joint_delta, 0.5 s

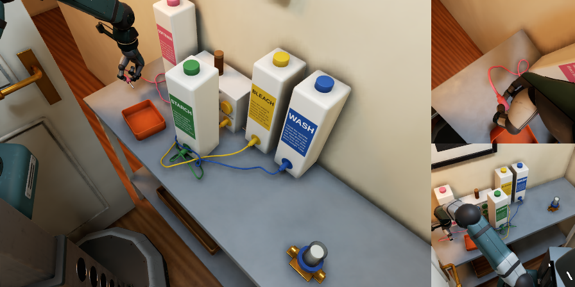R joints 41 49 86 48 12, 463 -327 79, -38 51 -77, 45 -62 -64, 4, tips 18 33 106, 18 59 108, 7 45 62. Torso joints 705. Base. Camera -374 -441 760, 58 -14 -80, -25 -97 -1

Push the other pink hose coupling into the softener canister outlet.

R491492518411155496t501510495i502488492m500500501 B500500500
